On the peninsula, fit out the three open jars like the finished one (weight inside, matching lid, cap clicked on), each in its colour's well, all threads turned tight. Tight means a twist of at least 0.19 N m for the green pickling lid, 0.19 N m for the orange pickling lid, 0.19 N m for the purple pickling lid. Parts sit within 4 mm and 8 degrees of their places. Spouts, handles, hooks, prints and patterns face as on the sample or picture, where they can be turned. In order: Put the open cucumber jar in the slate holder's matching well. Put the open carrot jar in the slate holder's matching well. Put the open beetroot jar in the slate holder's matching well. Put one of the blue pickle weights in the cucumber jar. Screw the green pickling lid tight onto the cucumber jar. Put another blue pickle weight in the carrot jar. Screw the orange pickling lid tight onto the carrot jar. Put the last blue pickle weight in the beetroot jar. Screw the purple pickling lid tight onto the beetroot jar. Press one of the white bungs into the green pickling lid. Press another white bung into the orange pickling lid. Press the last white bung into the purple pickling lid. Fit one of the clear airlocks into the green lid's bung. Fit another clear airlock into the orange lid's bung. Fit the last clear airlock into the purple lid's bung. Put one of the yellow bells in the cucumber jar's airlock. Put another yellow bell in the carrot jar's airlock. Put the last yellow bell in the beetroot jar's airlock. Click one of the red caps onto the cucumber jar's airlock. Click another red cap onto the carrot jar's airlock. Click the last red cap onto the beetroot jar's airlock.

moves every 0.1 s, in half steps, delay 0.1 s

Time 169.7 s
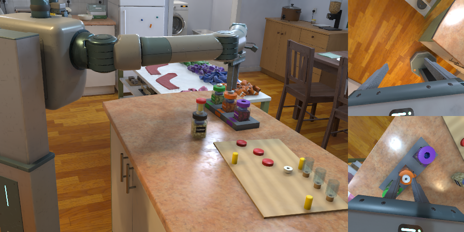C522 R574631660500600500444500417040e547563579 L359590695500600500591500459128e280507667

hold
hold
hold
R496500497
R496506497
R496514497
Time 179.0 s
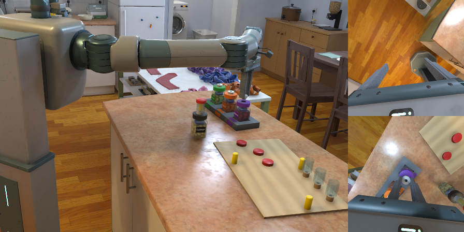C522 R584631635500600501437500422029e551564556 L359590695500600500591500459128e280507667

R497534499
R497528499
R496522497
R499514498498500501500
R499508498498500501511
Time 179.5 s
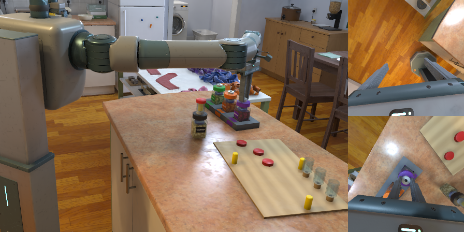C522 R584634635501600501437501422029e551566556 L359590695500600500591500459128e280507667

R499506498
hold
hold
R496494497
R497486499
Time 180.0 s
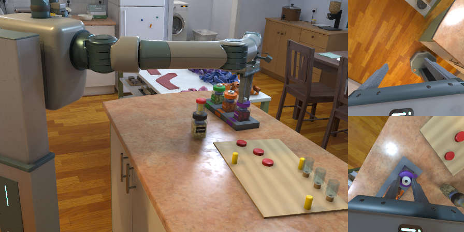C522 R584635635500600500437500422040e551566556 L359590695500600500591500459128e280507667

R497478499
R497472499
R497472499
R496478497
hold
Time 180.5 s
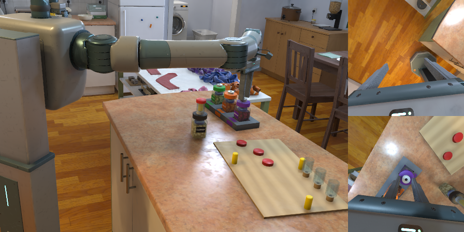C522 R584632635500600500437500422040e551565556 L359590695500600500591500459128e280507667

hold
R499496498500500500468
hold
hold
hold
